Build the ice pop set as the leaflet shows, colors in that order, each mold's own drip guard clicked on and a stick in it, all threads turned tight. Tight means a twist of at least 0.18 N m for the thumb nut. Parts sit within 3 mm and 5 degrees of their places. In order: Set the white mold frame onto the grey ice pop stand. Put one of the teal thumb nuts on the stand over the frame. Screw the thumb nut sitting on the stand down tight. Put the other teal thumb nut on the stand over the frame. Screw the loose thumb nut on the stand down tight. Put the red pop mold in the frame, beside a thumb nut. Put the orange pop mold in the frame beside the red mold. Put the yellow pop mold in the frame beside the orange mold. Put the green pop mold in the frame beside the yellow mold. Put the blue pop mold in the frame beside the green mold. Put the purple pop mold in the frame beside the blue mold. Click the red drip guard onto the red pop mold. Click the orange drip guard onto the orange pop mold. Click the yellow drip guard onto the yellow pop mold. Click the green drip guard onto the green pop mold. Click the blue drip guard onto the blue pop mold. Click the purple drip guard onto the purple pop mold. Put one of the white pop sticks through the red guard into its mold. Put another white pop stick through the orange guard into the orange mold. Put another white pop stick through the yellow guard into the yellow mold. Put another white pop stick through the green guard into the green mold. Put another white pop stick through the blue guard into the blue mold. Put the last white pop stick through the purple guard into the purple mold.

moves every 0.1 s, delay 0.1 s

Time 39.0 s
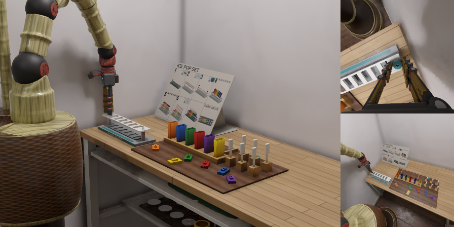C517 R429675849500600499475501597036e403528783

hold
R500499499500497500500
R500498499500488500500
R499498499500476500500
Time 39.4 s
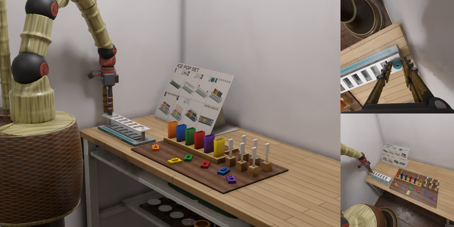C517 R429675849500600499469501595034e403528783

R499498499500461500500
R499498499500450500500
R500498499500445500500
R500498499500445500500
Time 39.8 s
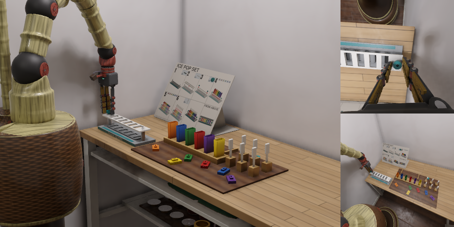C517 R429675849500600499418501558034e403528783

R500498499500445500500
R499498498500444500500
R499498498500444500500
R499498499500444500500
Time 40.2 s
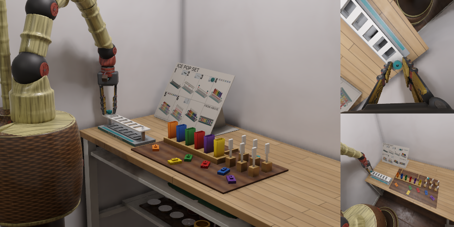C517 R429675849500600499401500483034e403528783

R500498499500445500500
R500498499500445500500
R500499498500444500500
R499498499500444499500
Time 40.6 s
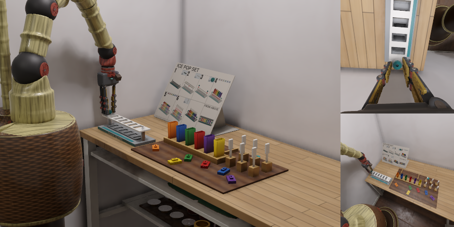C517 R429675849500600499442499419034e403528783

R499498499500444499500
R499498499500447500500
R500498498500456500500
R500498499500469500500
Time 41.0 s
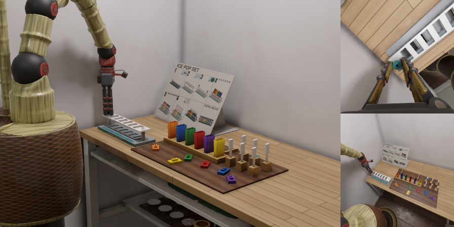C517 R429675849500600499510499401034e403528783

R500498499500483500500
hold
hold
R499498498500501500484
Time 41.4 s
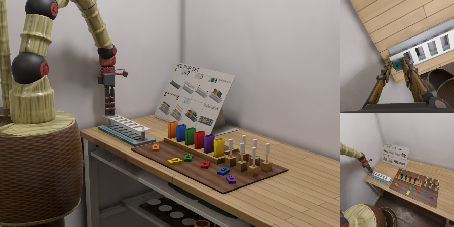C517 R429675849500600499525499403034e403528783

hold
hold
hold
R500498499
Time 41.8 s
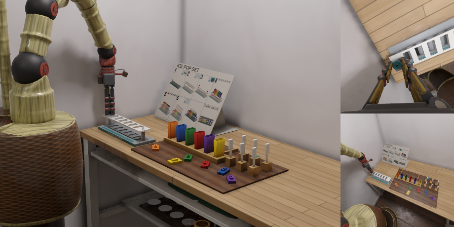C517 R429675849500600499525499403026e403528783

hold
hold
hold
R500498498500502500490
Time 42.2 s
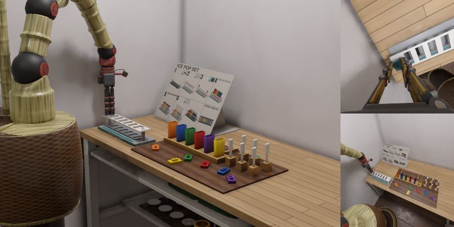C517 R429675849500600499525499403025e403528783

R500498498500512500500
R500498498500524500500
R500498498500539500500
R500498498500550500500
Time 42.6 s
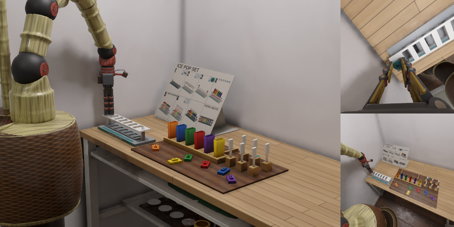C517 R429675849500600499495499400025e403528783

R500498498501556500500
R500498498501556500500
R500498498500556500500
R500498498500556500500
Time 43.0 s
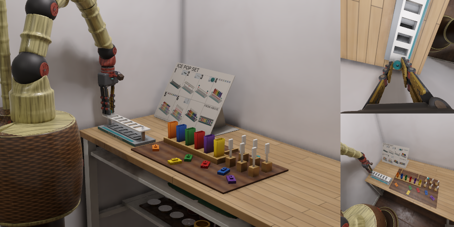C517 R429675849500600499426499433025e403528783

R500498498501556499500
R500498498501556499500
R500498498501556500500
R500498498500556500500
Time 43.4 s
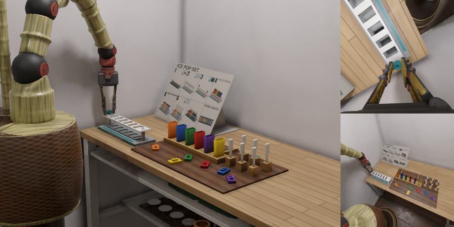C517 R429675849500600499400500505025e403528783

R500498499500556499500
R500498499500556499500
R500498499501556500500
R500498499501553499500
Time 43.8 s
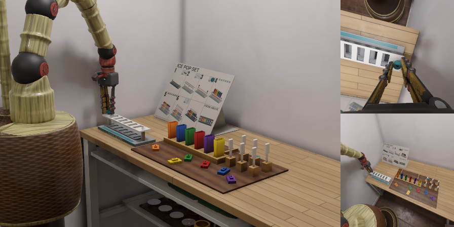C517 R429675849500600499433501574025e403528783

R500498499500544499500
R500498499500531500500
R500498499500517500500
hold
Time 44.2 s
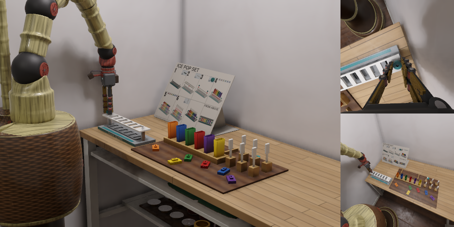C517 R429675849500600499474501597025e403528783

hold
R500498499500499499510
R500498499500499499509
hold
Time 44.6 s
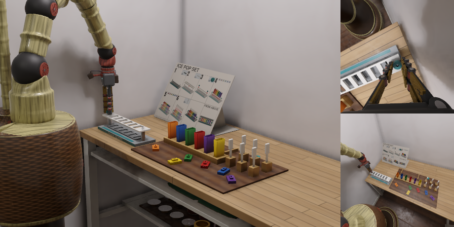C517 R429675849500600499475501597025e403528783

R500498499500500500500
hold
hold
hold
R500498499500493500500
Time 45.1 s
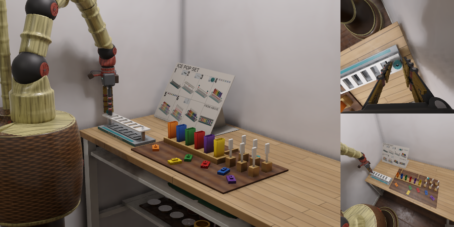C517 R429675849500600499475501597034e403528783

R500498499500482500500
R500498499500468500500
R499498498500455500500
R499498498500447500500
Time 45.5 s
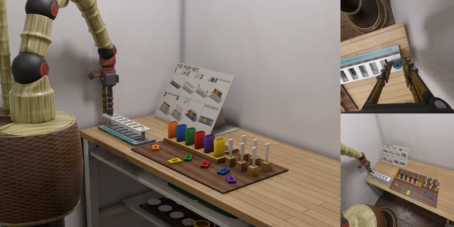C517 R429675849500600499446501584034e403528783

R499498498500445500500
R500498499500445500500
R500498499500444500500
R500498499500444500500
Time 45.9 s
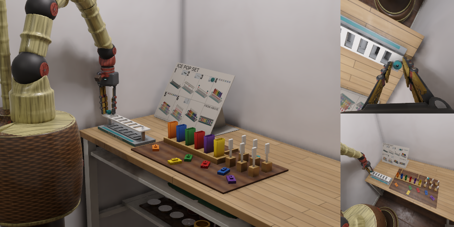C517 R429675849500600499403500523034e403528783

R499498499500444500500
R499498499500445500500
R499498499500445500500
R500498498500444500500
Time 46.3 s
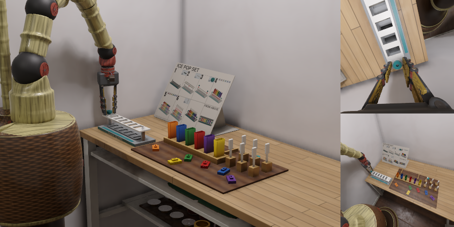C517 R429675849500600499415500447034e403528783

R500498498500444500500
R500498499500444500500
R499498499500445499500
R499498499500451499500
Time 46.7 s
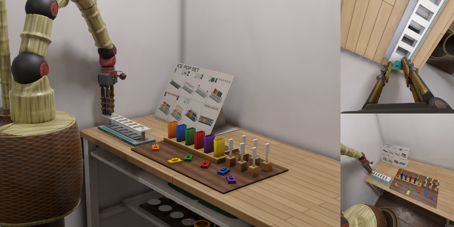C517 R429675849500600499478499402034e403528783

R499498498500462500500
R500498498500476500500
R500499499
hold
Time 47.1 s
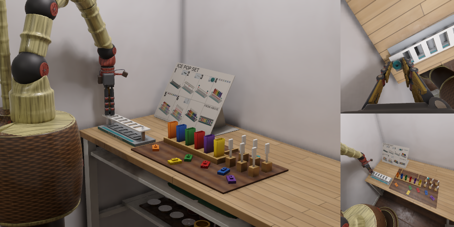C517 R429675849501600499525499403034e403528783

R499498499500500500484
hold
hold
hold
